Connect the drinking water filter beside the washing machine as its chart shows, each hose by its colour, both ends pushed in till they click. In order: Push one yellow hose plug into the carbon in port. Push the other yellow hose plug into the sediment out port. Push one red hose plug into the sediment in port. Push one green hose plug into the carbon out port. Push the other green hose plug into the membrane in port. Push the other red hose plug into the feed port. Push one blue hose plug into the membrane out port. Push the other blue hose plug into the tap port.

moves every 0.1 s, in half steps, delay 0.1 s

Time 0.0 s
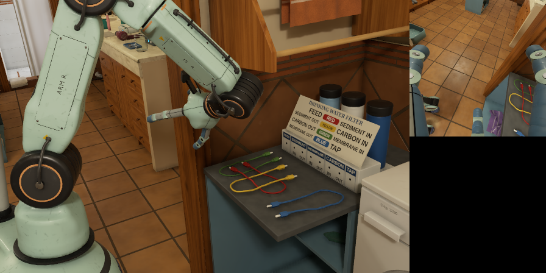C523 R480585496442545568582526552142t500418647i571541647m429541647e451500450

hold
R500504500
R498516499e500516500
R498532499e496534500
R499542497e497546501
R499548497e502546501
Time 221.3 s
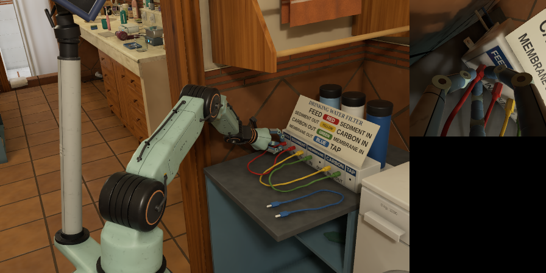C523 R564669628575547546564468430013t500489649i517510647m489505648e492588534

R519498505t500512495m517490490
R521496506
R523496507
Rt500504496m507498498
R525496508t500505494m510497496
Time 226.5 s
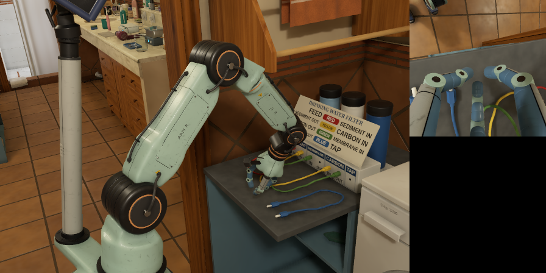C523 R533667539458589519511485598018t500484647i517510647m487507647e505549493

R550498487509428516500
R552500494509430514500
R552504499511432517500
R544506502509440516500
R535508505506452513500
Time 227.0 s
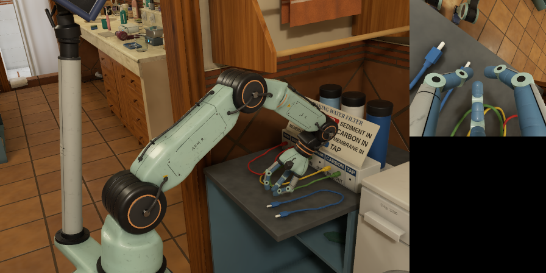C523 R546666536441580492452474584018t500484647i517510647m487507647e519570500

R523512507505466509500
R513516505502478507500
R506512502500488504500
hold
hold
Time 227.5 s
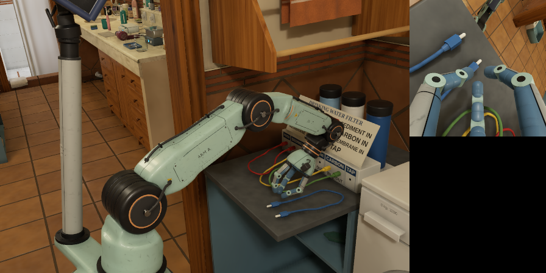C523 R551669536439576479436468570018t500484647i517510647m487507647e524585505

R500512500
R503522499501502498500
R498530499
R494532500
R494528500
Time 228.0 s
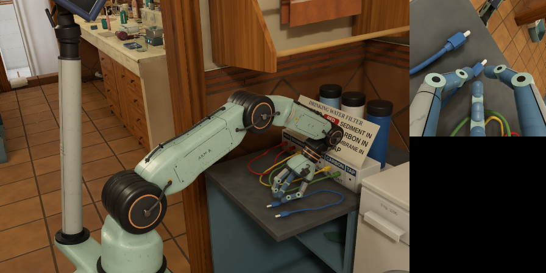C523 R550674536439577480436468570018t500484647i517510647m487507647e525586505

R496522500
R497514501
hold
R500504500t500499500
Rt500498501
Rt500497501m499500499
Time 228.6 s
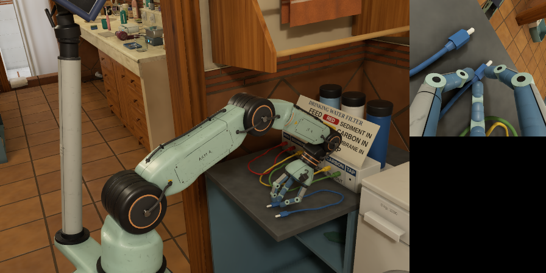C523 R550677536439577480436468570016t500486646i517510647m487508647e525588506

R499504502t500496501
Rt500499501m506497499
Rt500509501m506497500
hold
Rm506496500
Rm508491498
Rm508488497
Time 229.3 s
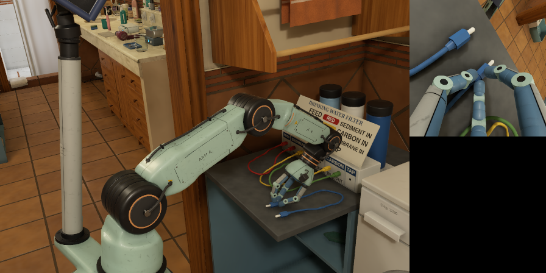C523 R550678536439577480436468570012t500491648i517510647m490509648e525589506

R498504499m510484494
Rm511481490
Rm509481491
Rm506481492
hold
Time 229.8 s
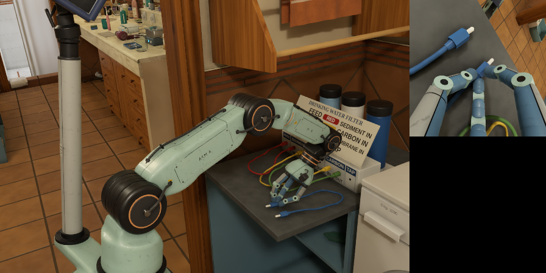C523 R550677536439577480436468570011t500490649i517510647m491506649e525588506

hold
R499500497
R499494497
R501486498
R500482500m503502497
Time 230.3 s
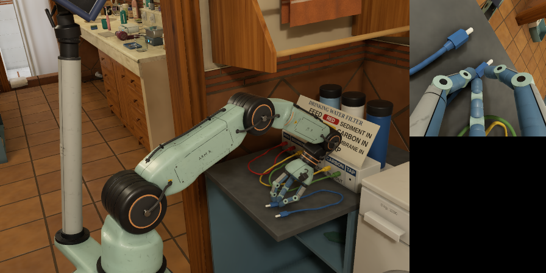C523 R550677536439577480436468570013t500487650i517510647m490503649e525588506

R500486500m503507498
Rm504509497
Rt500505499m507503496
Rt500505500m509495494
Rt500505500m508487494
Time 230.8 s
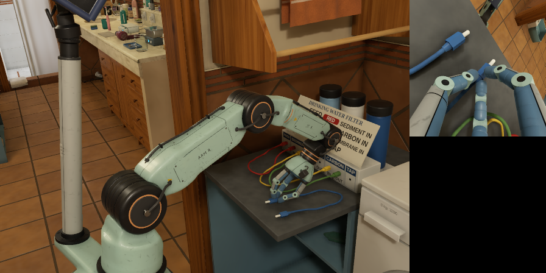C523 R550674536439577480436468570011t500493648i517510647m492512647e524586505

Rm498494502
Rm496497503
hold
hold
Rt500490499m491501500
hold
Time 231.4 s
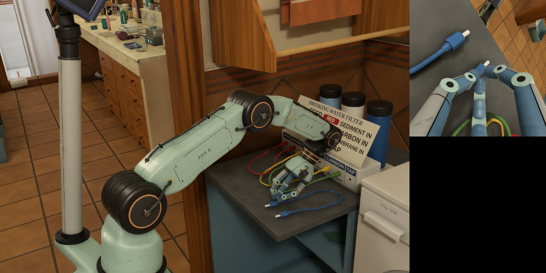C523 R550674536439577480436468570006t500495649i517510647m495507646e524586505

Rt500491498
Rt500497498
hold
hold
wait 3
R495508502
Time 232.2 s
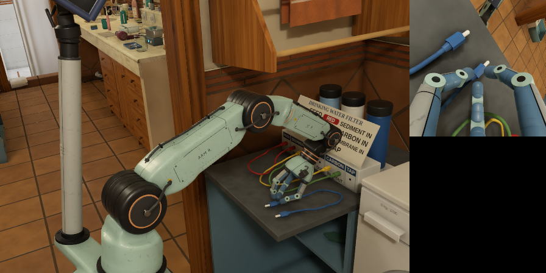C523 R550674536439577480436468570017t500485646i517510647m486508646e524586505

R490514503
R493514502
R497510501
R500506500
R500504500
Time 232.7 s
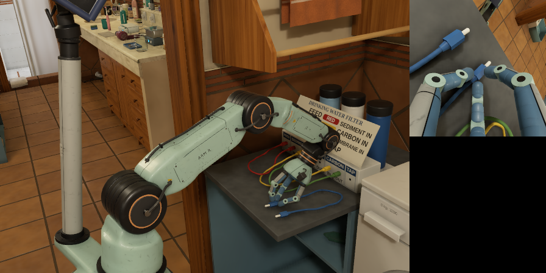C523 R548677536439577480436468570017t500485646i517510647m486508646e524587506

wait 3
Rt500502500m502499500
hold
Rt500501500
hold
hold
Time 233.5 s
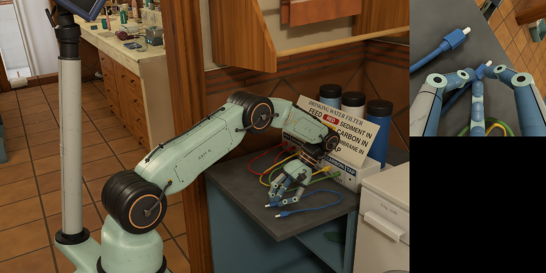C523 R548677536439577480436468570015t500486646i517510647m488507646e524587506

hold
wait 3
Rt500506500m505497500
hold
Rt500507500m507496500
Rt500509498m509494498
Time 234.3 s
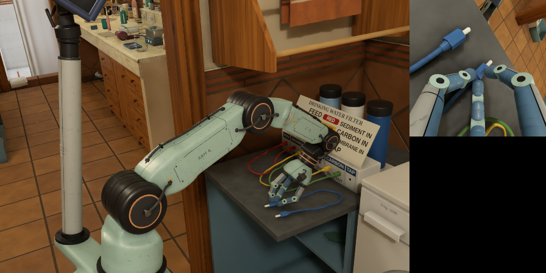C523 R548677536439577480436468570013t500489647i517510647m489507648e524587506

Rt500510497m511491496
Rt500511495m513488493
Rt500511493m513485490
Rt500511491m510484491
hold
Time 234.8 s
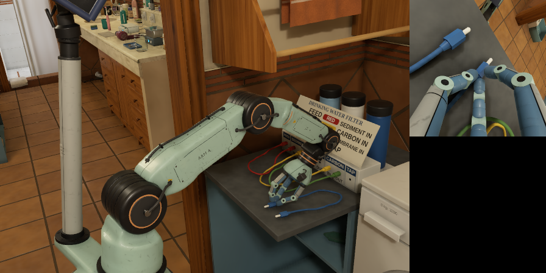C523 R548677537439577480436468570010t500492648i517510647m492508649e524587506

hold
hold
hold
Rt500490500m497502500
Rt500488499m496503500
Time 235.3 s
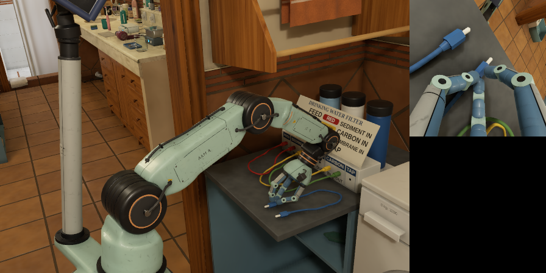C523 R548677536439577480436468570008t500494644i517510647m492507649e524587506

Rt500488498m495504501
Rt500494500m497502501
Rt500501502m499499499
Rt500504503m499498498
hold
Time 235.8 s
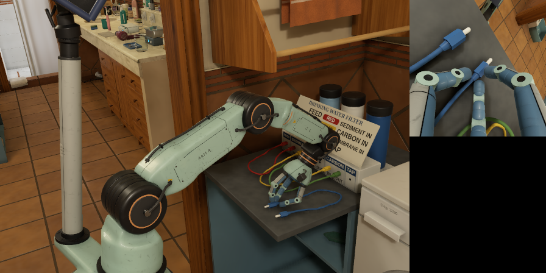C523 R548677536439577480436468570019t500482644i517510647m488509649e524587506

Rt500502501
Rt500500501
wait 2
R498502499
R498504499
hold
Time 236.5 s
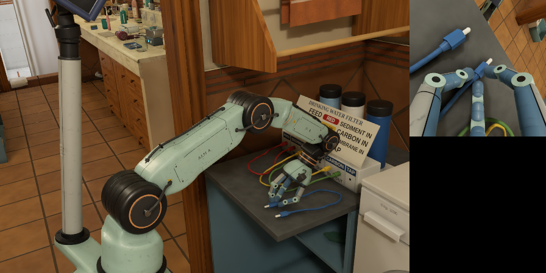C523 R548677536439577480436468570017t500485646i517510647m487507647e524587506

R497502501t500498501m499500499
hold
Rt500497502
Rt500496502
R500504500
R500506500500502500500t500495502
hold
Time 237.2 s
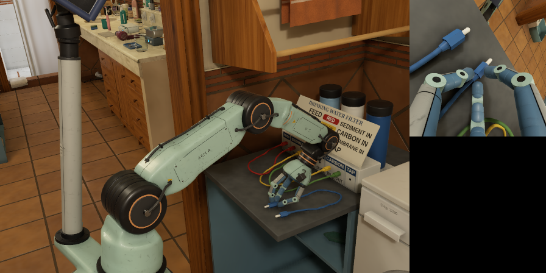C523 R548677536439577480436468570017t500485647i517510647m486508646e524587506

Rt500494502
Rt500493502
Rt500492502
Rt500496502m502499501
Rt500497502m502499500
Rt500499503
Rt500500503
Rt500500502
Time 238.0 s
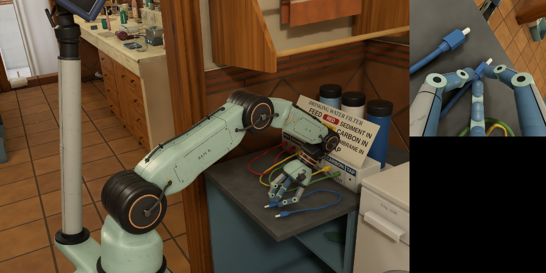C523 R548677536439577480437468571015t500486647i517510647m488507647e524587506

Rt500500501
Rt500499500
Rt500497499
Rt500495498
Rt500494499m500499501
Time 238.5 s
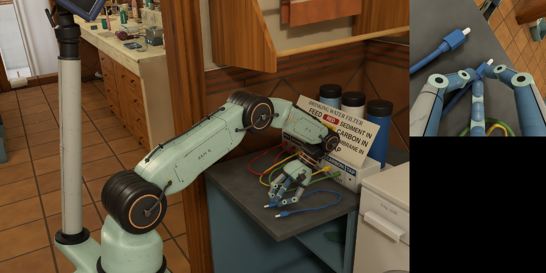C523 R548678536439577480437468571014t500487646i517510647m488507646e524587506

hold
Rt500496502
Rt500498504m498500501
Rt500500504m503498500
Rt500510502m507495500
Rt500510501m507495499
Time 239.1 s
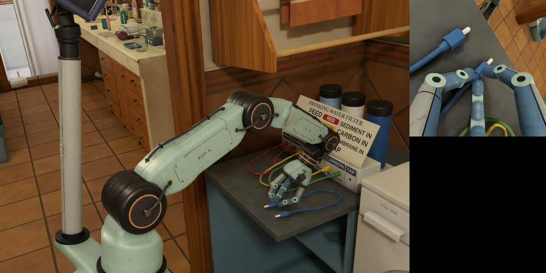C523 R548677536439577480437468571014t500487647i517510647m489506647e524587506

Rt500510500m509493497
Rt500512497m511489493
Rt500511495m511486492
Rt500506494m509484492
Rt500495498
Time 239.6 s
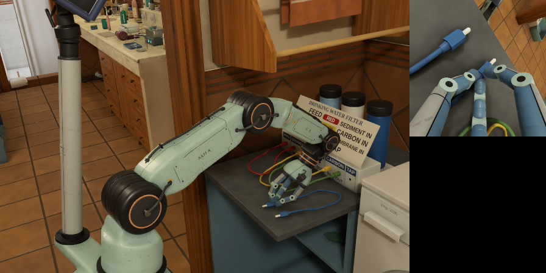C523 R548677536439577480437468571010t500494649i517510647m491509650e524587506

Rt500490499
hold
hold
R501506498
hold
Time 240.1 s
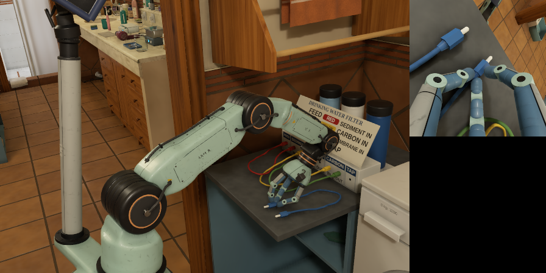C523 R548677537439577480437468571012t500486647i517510647m491503648e524587506

hold
R501504498
R501500498
Rt500508500
Rt500513499m509490493
Rt500512500m508489493
Rt500516497m508487492
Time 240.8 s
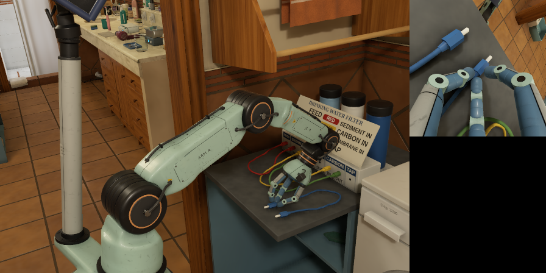C523 R548677536439577480437468571011t500487649i517510647m492503648e524586506

Rt500519492m506490494
Rt500520488m501501498
Rt500512491m500500497
Rt500503494m501497497
R500500500t500494498m501495498
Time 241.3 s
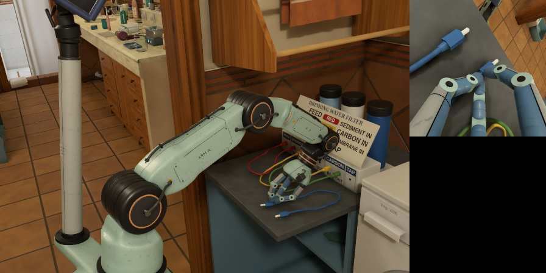C523 R548677536439577480437468571006t500502643i517510647m492508647e524586506

Rt500493502m501496500
Rt500494504
hold
hold
hold
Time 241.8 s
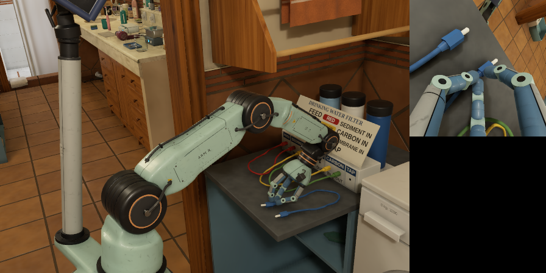C523 R548677536439577480437468570008t500493645i517510647m492505647e524586506

Rt500491501m495503500
hold
Rm495503500
Rm497501500
Rm499500500
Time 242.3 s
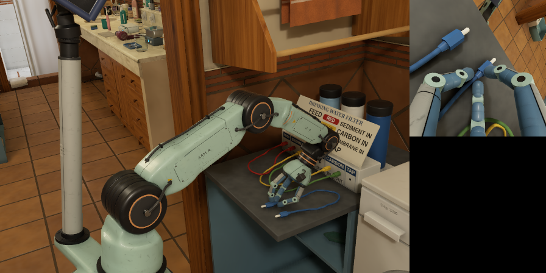C523 R548677536439577480437468571017t500485646i517510647m487508647e524586506

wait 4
R500496500497500507500
R498492499494502515500
R496492499495502519500
R496490499493502523500
R496490499494504521500
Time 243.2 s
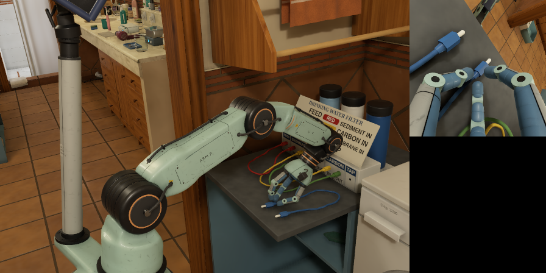C523 R547676536432570478440465572018t500484646i517510647m487508647e526592506

R499492497495502517500
R499496497497502512500
hold
hold
R496510500494500498500
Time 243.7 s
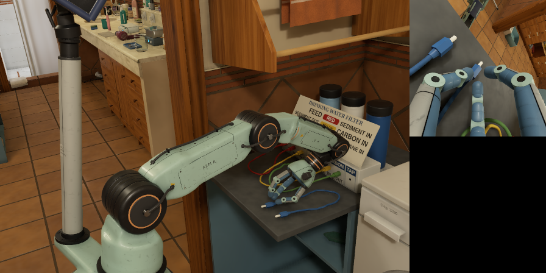C523 R547674536423560478447460575018t500484646i517510647m487508647e528601506

R493520502488502497500
R495518502
R499514502
R500508500
R500504500
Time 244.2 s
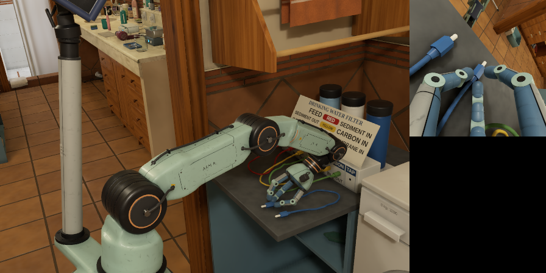C523 R546677536424560475447465577018t500484646i517510647m487508647e528604507

hold
R500502500m498500500
Rm497499501
Rt500500501m496499501
hold
R500504500m495498501
Rm494498502
Rm493498502
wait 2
Rt500512499m508494500
Rt500512500
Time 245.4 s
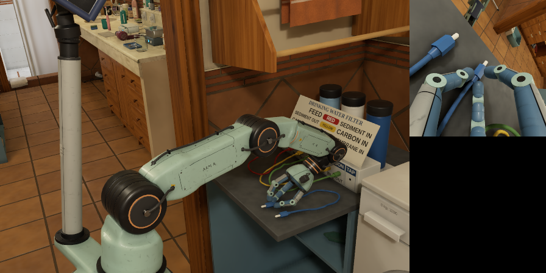C523 R546678536424560475447464577016t500486647i517510647m488508647e528605507

Rt500511500m507493500
Rt500514496m507490498
Rt500514493m510485494
Rt500512491m511482491
Rt500503494
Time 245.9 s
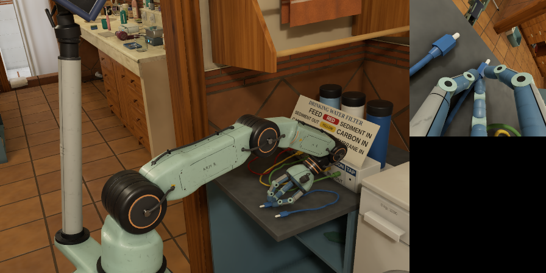C523 R546678536424560475447465577010t500493649i517510647m491510650e528605507

Rt500499495
Rt500500494
hold
hold
hold
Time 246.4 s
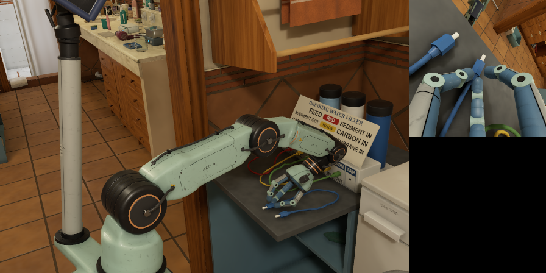C523 R545678536424560475447464577012t500485645i517510647m493503648e528605507

R501498498
R501494498
R502490501
R500488500
R500492500
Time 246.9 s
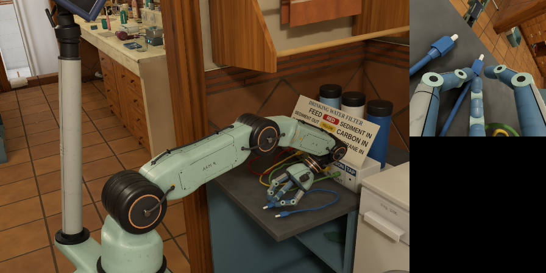C523 R546676536424560475447465577013t500484645i517510647m493502648e528604507

R500496500
hold
hold
R501482503501500498500
R503462503502502494500
R503458503498516488500
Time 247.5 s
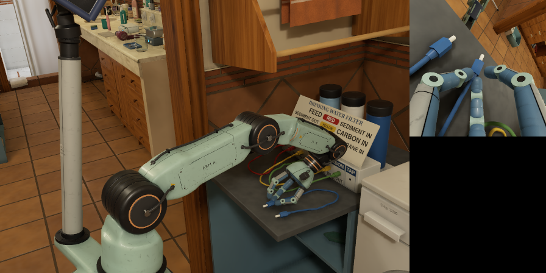C523 R546674536424560476447465577013t500484645i517510647m493502648e528601507

R505464504495530481500
R507474505494540478500
R504478506494546478500
R505482504491550479500
R505486504490550481500
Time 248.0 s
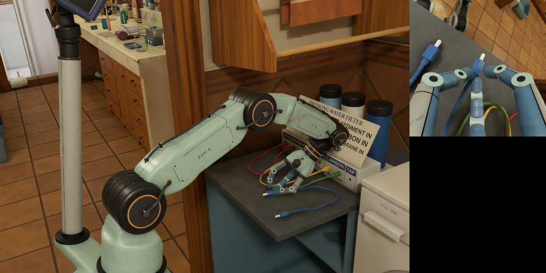C523 R547666538431572494467476591013t500484645i517510647m493502648e525581502

R505488504490550481500
R503488503491550484500
R502488505491552484500
R502490505493552484500
R502490505492552486500
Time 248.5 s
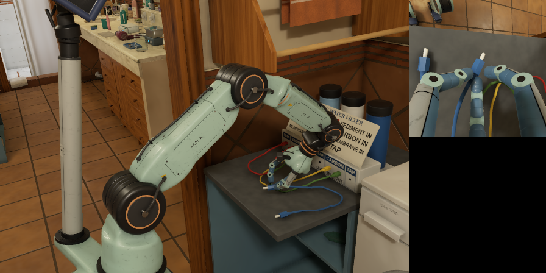C523 R548663540447583518511486598013t500484645i517510647m493502648e518564495

R503490503492552486500
R502492505494552487500
R502492505495552490500
R502492507495552490500
R502492507497554490500
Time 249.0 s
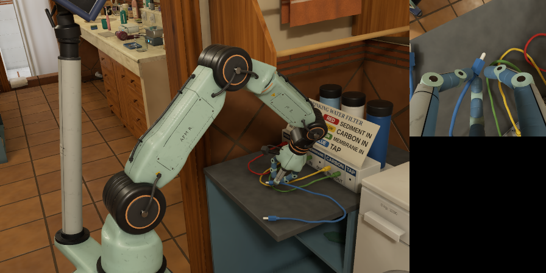C523 R550661542470589534556487582013t500484645i517510647m493502648e509551490

R502494507499552491500
R502494507499552491500
R501494509499554491500
R503494510502554490500
R503496510504552491500
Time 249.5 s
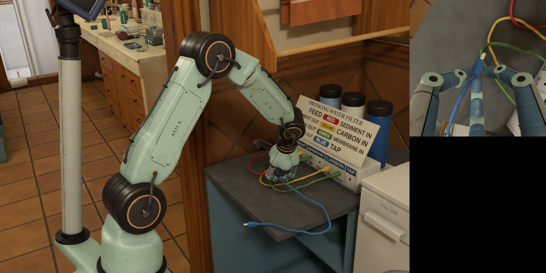C523 R551659544498591541587482545013t500484645i517510647m493502648e499542487

R503496510506554491500
R502496512507554492500
R502496512508552490500
R504496512508552490500
R504498512511552489500
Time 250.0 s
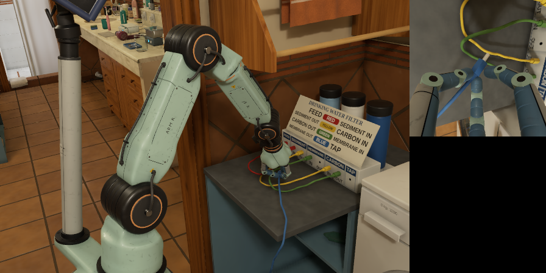C523 R553658547526588540596473496013t500484645i517510647m493502648e491538487

R505498515513552488500
R506498517515550489500
R506500517517550489500
R509500521518550488500
R512502529519548484500
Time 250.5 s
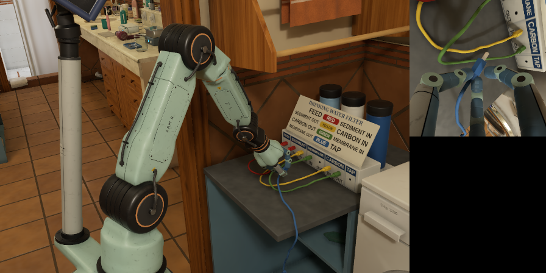C523 R555657551553579532579468448012t500484645i517510647m494502648e488539492

R518506537519542484500
R536510555516526487500
R552518570512510492500
R564528572509502493500
R566534567507502494500
